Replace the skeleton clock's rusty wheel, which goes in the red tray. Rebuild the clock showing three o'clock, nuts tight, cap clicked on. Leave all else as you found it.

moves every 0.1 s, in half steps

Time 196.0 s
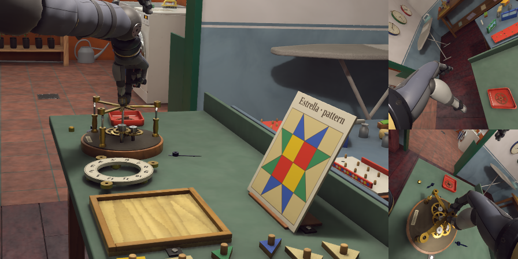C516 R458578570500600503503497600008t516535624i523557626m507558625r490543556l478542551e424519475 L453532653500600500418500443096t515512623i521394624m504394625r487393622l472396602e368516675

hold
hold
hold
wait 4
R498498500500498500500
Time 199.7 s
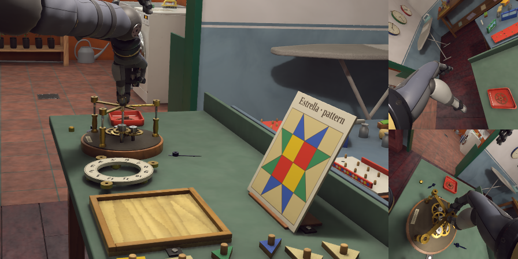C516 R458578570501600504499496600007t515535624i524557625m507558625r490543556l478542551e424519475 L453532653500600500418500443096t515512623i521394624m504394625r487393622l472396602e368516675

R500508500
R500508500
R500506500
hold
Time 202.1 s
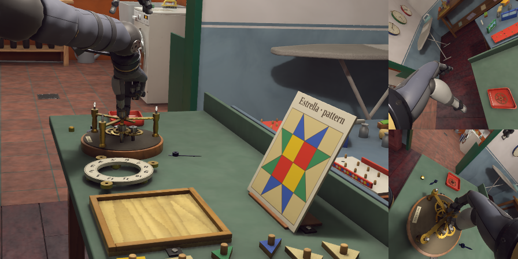C516 R458586570501600504499496600010t515533624i524558626m507559625r490543556l478542551e424522476 L453532653500600500418500443096t515512623i521394624m504394625r487393622l472396602e368516675

R500488500t500497500i500504500m500504500
R500472500t500493500i500509500m500508500r500499502l500499501
R498452500t500489500i499513500m500513500r500496503l501498505
R498442500500502500500m500510500r500499505l500498503
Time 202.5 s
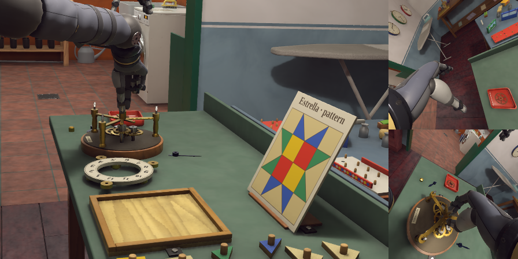C516 R458580570501600504499496600025t515527624i524567626m507567625r490542557l478541552e424520475 L453532653500600500418500443096t515512623i521394624m504394625r487393622l472396602e368516675

R499452494498518500500r500499503l501498505
R497472486498538502500i500502500r500501505l501499504
R494488477500556502500r500499505l501499504
R493498471500568502500r500499505l500500502
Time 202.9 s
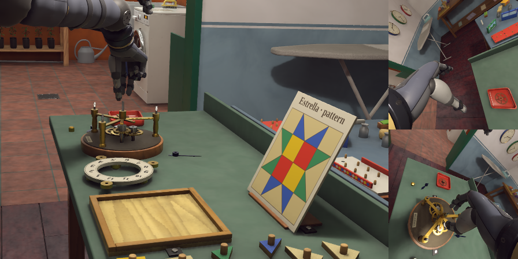C516 R457574567501600503525497597037t515521624i523573626m507573625r490541563l479539558e420515470 L453532653500600500418500443096t515512623i521394624m504394625r487393622l472396602e368516675

R493502469500574502500r500500502l500500502
R493504469500574502500r500500501
R493504467500576502500
R493508463500584504500
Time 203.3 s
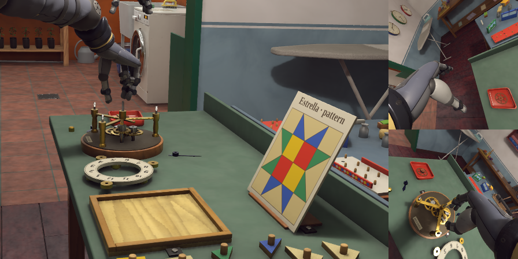C516 R456574560501600502572498569037t515521624i523573626m507573625r490540566l478539560e415510466 L453532653500600500418500443096t515512623i521394624m504394625r487393622l472396602e368516675

R492510457498592502500
R490514453498594502500
R490516449498594502500
R489522443498594502500
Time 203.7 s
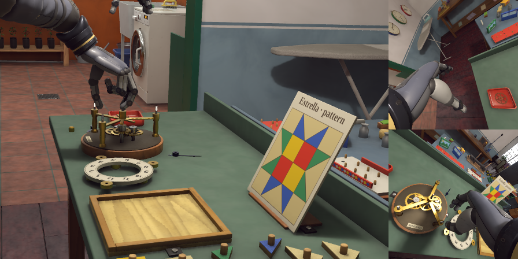C516 R454577550500600501600500507037t515521624i523573626m507573625r490540566l478539560e417513468 L453532653500600500418500443096t515512623i521394624m504394625r487393622l472396602e368516675

R488530433498588500500
R485542422498564500500
R483552418498538502500
R482560428498518502500
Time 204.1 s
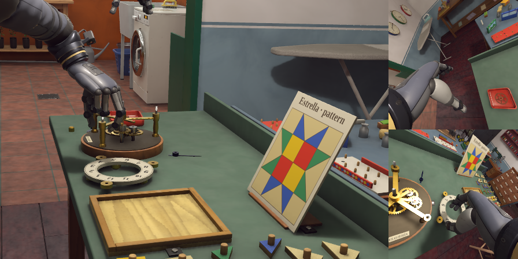C516 R451586534500600500591500459037t515521624i523573626m507573625r490540566l479539560e416513467 L453532653500600500418500443096t515512623i521394624m504394625r487393622l472396602e368516675

R487562447
R494552471
R499536490
hold
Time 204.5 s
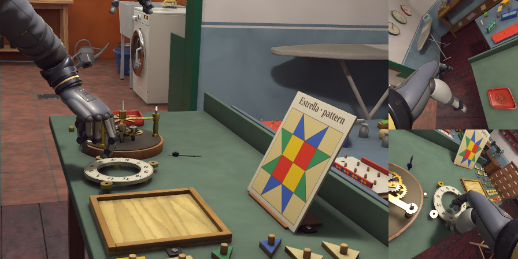C516 R449597526500600499590500457037t515521624i523573626m507573625r490540566l479539560e414512466 L453532653500600500418500443096t515512623i521394624m504394625r487393622l472396602e368516675

R498504500
hold
hold
hold
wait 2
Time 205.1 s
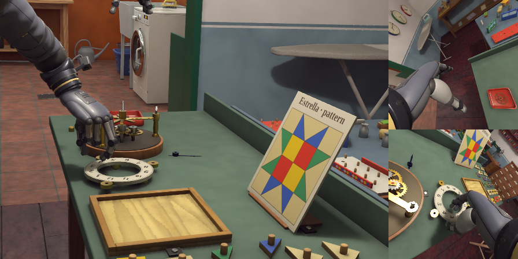C516 R449597526500600499590500457037t515521624i523573626m507573625r490540566l478539560e415512466 L453532653500600500418500443096t515512623i521394624m504394625r487393622l472396602e368516675

R500502500
R502514498500498500500
R502526498500496500500
R500528500
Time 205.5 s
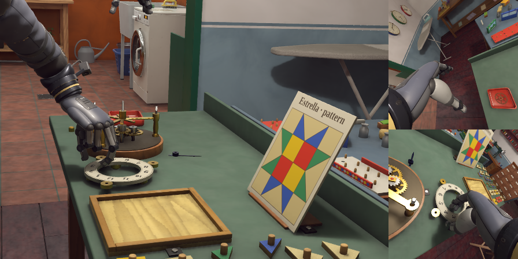C516 R449601526500600499591500459037t515521624i523573626m507573625r490540566l479539560e415513466 L453532653500600500418500443096t515512623i521394624m504394625r487393622l472396602e368516675

R500524500
R500514500
hold
hold
Rt500504500i500495500m500496500
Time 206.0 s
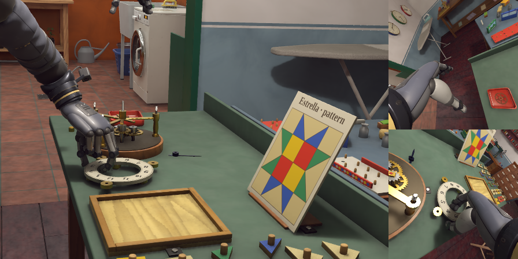C516 R449603526500600499591500459037t515521624i523573626m507573625r490540566l478539560e416515467 L453532653500600500418500443096t515512623i521394624m504394625r487393622l472396602e368516675

Rt500505500i500494500m500495500
Ri500494500
Rt500504500i500494500m500495500
Rt500504500i500494500m500495500
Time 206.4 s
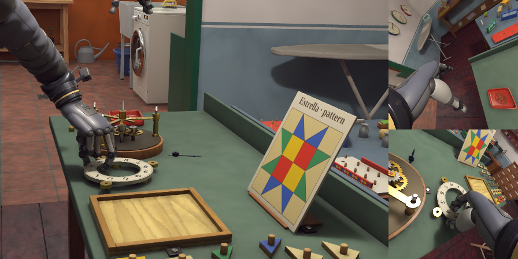C516 R449603526500600499591500459025t515526624i524565626m507567625r490540566l479539560e416515467 L453532653500600500418500443096t515512623i521394624m504394625r487393622l472396602e368516675

Ri500494500m500495500
Rt500499500i500499499m500495500
Rt500501500i500497499m500499500
Rt501513497i499493498m499496498r500500499l500500499
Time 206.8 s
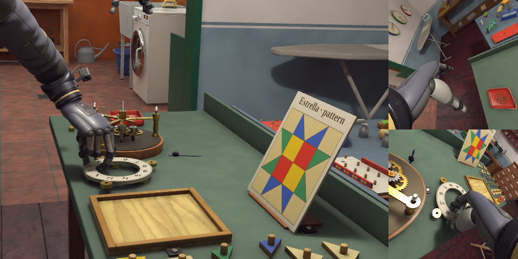C516 R449603526500600499591500459023t515525625i524563625m507563626r490540566l478539560e416515467 L453532653500600500418500443096t515512623i521394624m504394625r487393622l472396602e368516675

Rt503524493i498489497m499492496r500500497l501500497
Rt503530489i498486495m499488494
R498496500497500494500i498485495r500500497
R498490500495500490500m499487495r500500497l501500497
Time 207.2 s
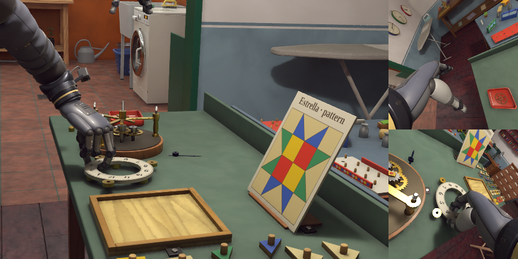C516 R449603526503600498591496459019t514529624i524562626m506563625r490540563l479539557e416516467 L453532653500600500418500443096t515512623i521394624m504394625r487393622l472396602e368516675

R498480502497500492500
R498472502497500494500m499487494r500500497
R500474500i497484494r500501497l500500498
R500482500
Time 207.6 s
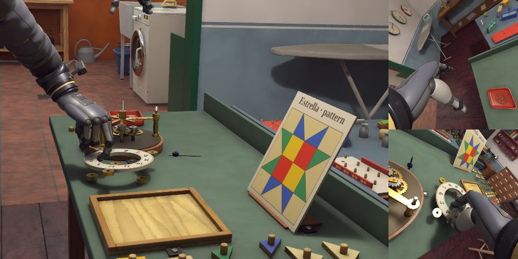C516 R449598526507600496591492459019t514529624i523563626m506563625r490540559l479539554e416515467 L453532653500600500418500443096t515512623i521394624m504394625r487393622l472396602e368516675

R500490500m500486494r500501497l500501498
hold
hold
Rr499501499l500501499
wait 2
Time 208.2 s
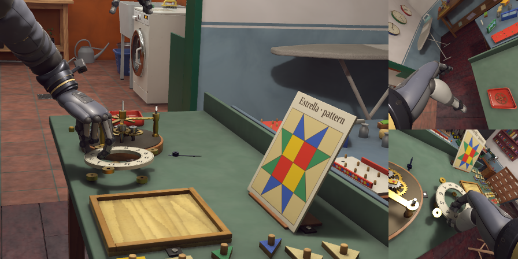C516 R449597526507600496591492459019t514529624i523562626m507563625r490543556l478541551e415514467 L453532653500600500418500443096t515512623i521394624m504394625r487393622l472396602e368516675

Rr500502499l500501499
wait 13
Re500500500
Re500500500
Re500500500
Re500500500
Re500500500
Re500500500
Re471542483
Re456564478
Re433588468
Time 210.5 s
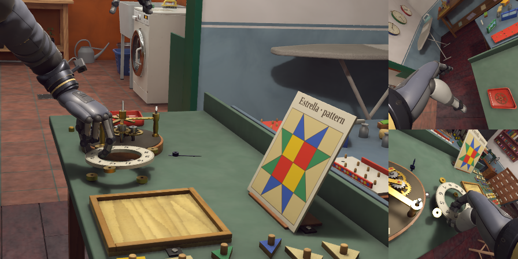C516 R449597528507600497592493461019t514529624i523562626m507563625r490543556l478542551e416516467 L453532653500600500418500443096t515512623i521394624m504394625r487393622l472396602e368516675

Rt504527490i499485495m498486493e407608460
Re385622458
Re385610462
R505492448494512495500
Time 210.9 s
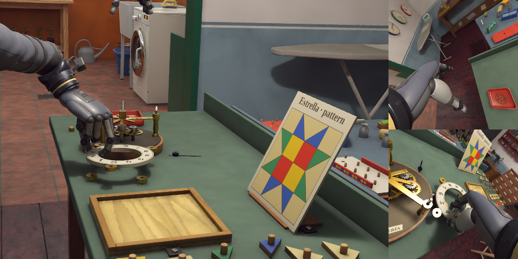C516 R449598530506600498592494462019t515529624i524562626m506563625r490543556l478542551e404533464 L453532653500600500418500443096t515512623i521394624m504394625r487393622l472396602e368516675

hold
hold
hold
R502498504
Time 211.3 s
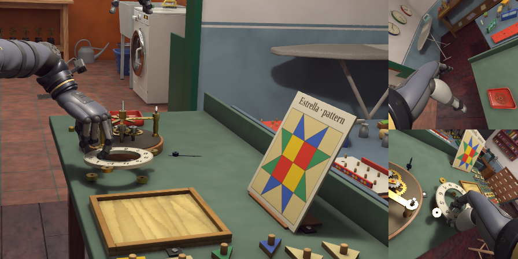C516 R449597526507600496591492459019t515529624i524562626m506563625r490543556l478542551e399536462 L453532653500600500418500443096t515512623i521394624m504394625r487393622l472396602e368516675

R500486502500494500500
R498472502500486500500
R499462506500466502500e454498480
R501458508498446504500e414528476
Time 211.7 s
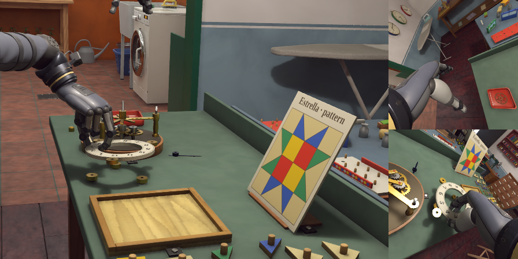C516 R449592527507600497596493471019t515529624i524562626m506563625r490543556l478542551e395534459 L453532653500600500418500443096t515512623i521394624m504394625r487393622l472396602e368516675

R501458506498432504500e401532479
R503464506498422504500e422502479
R505468508498414504500
R505472510500410504500
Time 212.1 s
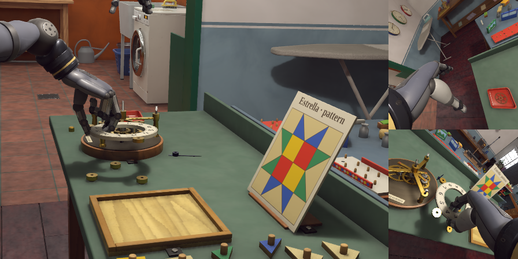C516 R450584528504600498596497528019t515529624i524562626m506563625r490543556l478542551e379535455 L453532653500600500418500443096t515512623i521394624m504394625r487393622l472396602e368516675

R507474513502412502500
R507476515502418500500e512472495
R507478515502422500500e521514508
R506480519502416500500t501528489i497484494m500489495e534546519
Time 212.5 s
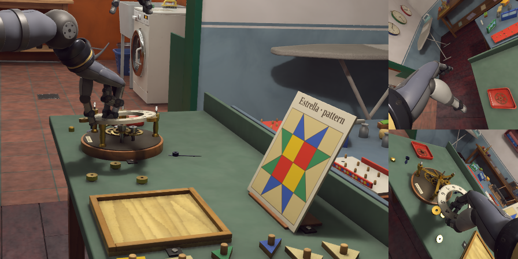C516 R451579530503600501562498578019t519528624i524563626m505560623r490543556l478542551e381530454 L453532652500600500418500443096t515512623i521394624m504394625r487393622l472396602e368516675

R502480526502408502500t498528490i498483494m500492497e560540527
R501476536504412502500t494529489m500495499e580502525
R500476546504424502500t490530489m500499500
R513478557500452500500t498529489m500490495
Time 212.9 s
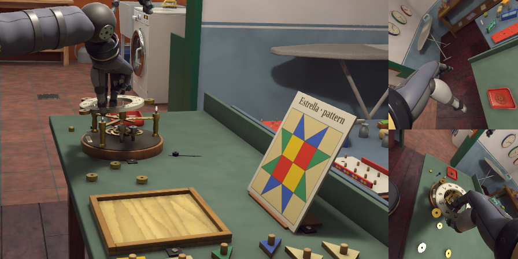C516 R453574537501600504506496600019t512529624i524562626m506564626r490543556l478542551e396531459 L453532653500600500418500443096t515512623i521394624m504394625r487393622l472396602e368516675

R522482572500480502500t504527490i498486495m500486493
R523498578
R522518574
R514530549t507527490i497487495
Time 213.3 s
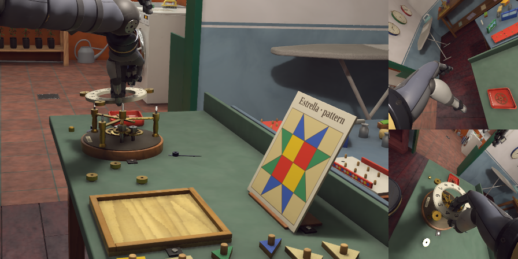C516 R458574553500600504497496600019t511529624i525561626m507564625r490543556l478542551e414513466 L453532653500600500418500443096t515512623i521394624m504394625r487393622l472396602e368516675

R504532520
R500524502
hold
Rt507528490i497486495
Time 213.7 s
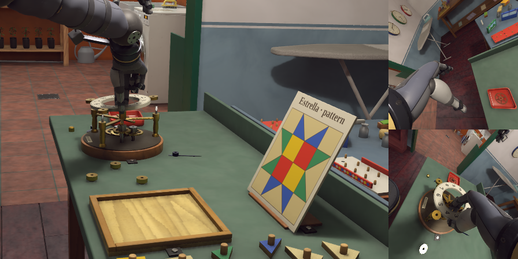C516 R459579556500600504497496600019t512529624i524561626m507564625r490543556l478542551e418508469 L453532652500600500418500443096t515512623i521394624m504394625r487393622l472396602e368516675

hold
hold
hold
hold
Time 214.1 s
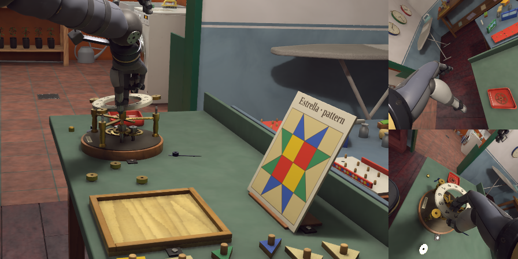C516 R459579556500600504497496600019t515528624i523562626m507563625r490543556l478542551e418508469 L453532653500600500418500443096t515512623i521394624m504394625r487393622l472396602e368516675

R500502500502504504500
R500504502501510510500
R502504502499512512500
R502502502499510510500
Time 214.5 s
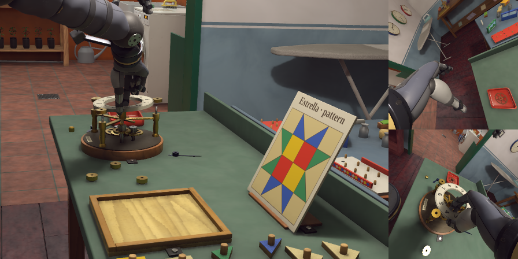C516 R459580556494600504503496600019t515528624i523562626m507563625r490543556l478542551e419507470 L453532653500600500418500443096t515512623i521394624m504394625r487393622l472396602e368516675

R500502502499506506500
R500500500
hold
hold
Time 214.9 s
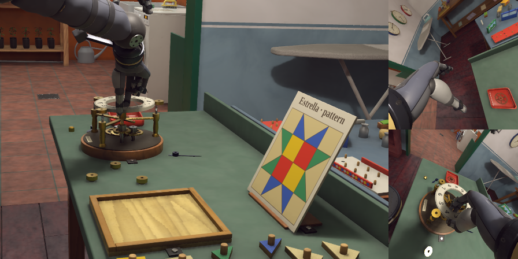C516 R459580556492600504506496600019t515528624i523562626m507563625r490543556l478542551e420506470 L453532653500600500418500443096t515512623i521394624m504394625r487393622l472396602e368516675

hold
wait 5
R500502500500496502500
R500502500500490504500
R502502500500486504500m499488495
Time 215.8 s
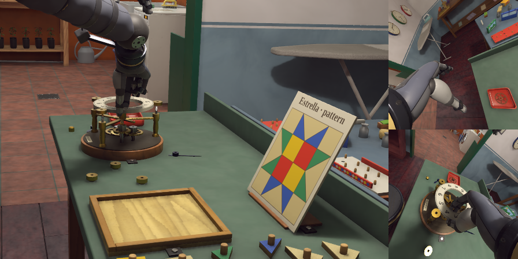C516 R459580556490599504501496600019t515528624i523562626m507563624r490543556l478542551e421505472 L453532653500600500418500443096t515512623i521394624m504394625r487393622l472396602e368516675

R502504500500488502500
R500506500
R498508500500498500500
R498508498
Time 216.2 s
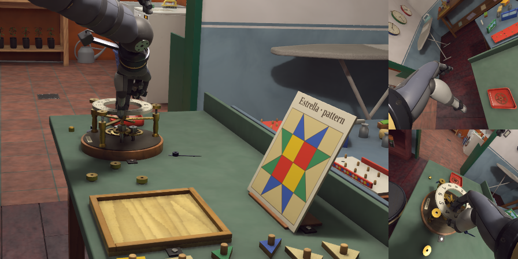C516 R459582556489599503497497600019t515528624i523562626m507563625r490543556l478542551e423503474 L453532653500600500418500443096t515512623i521394624m504394625r487393622l472396602e368516675

R500510500
R500510500
R500506500
hold
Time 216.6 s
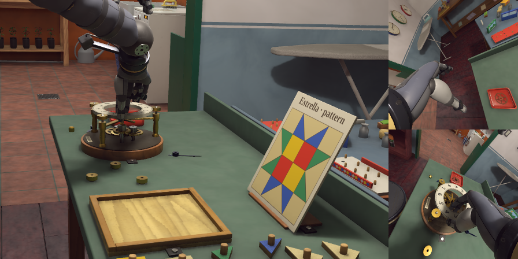C516 R459583556489599503497497600019t515528624i523562626m507563625r490543556l478542551e424503475 L453532653500600500418500443096t515512623i521394624m504394625r487393622l472396602e368516675

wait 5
R498500500
hold
hold
R500504500
R500508500
